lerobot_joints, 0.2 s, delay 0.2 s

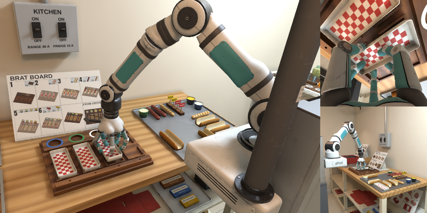R joints -34 43 100 0 37 124, 511 309 66, 0 0 -100, 0 -100 0, 65, tips 0 -44 147, 28 -9 144, 23 32 146, -22 31 146, -28 -9 144. Torso joints 762. Base. Camera -286 631 688, 74 -51 -44, -53 -84 9
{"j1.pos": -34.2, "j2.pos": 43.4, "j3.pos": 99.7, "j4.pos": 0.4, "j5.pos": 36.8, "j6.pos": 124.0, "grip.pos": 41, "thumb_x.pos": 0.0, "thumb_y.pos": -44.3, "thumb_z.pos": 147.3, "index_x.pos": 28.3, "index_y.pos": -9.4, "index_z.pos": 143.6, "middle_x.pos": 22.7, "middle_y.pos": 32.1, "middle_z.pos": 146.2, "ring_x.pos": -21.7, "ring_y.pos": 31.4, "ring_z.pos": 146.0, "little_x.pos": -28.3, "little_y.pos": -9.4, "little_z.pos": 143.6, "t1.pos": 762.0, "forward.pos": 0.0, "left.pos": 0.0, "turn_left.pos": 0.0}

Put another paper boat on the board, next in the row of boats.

{"j1.pos": -34.0, "j2.pos": 44.6, "j3.pos": 99.1, "j4.pos": 0.4, "j5.pos": 36.4, "j6.pos": 123.3, "grip.pos": 32, "thumb_x.pos": 0.0, "thumb_y.pos": -34.3, "thumb_z.pos": 144.6, "index_x.pos": 28.5, "index_y.pos": -9.6, "index_z.pos": 143.5, "middle_x.pos": 23.1, "middle_y.pos": 23.5, "middle_z.pos": 144.2, "ring_x.pos": -22.7, "ring_y.pos": 23.9, "ring_z.pos": 144.7, "little_x.pos": -28.6, "little_y.pos": -9.6, "little_z.pos": 143.5, "t1.pos": 762.0, "forward.pos": 0.0, "left.pos": 0.0, "turn_left.pos": 0.0}
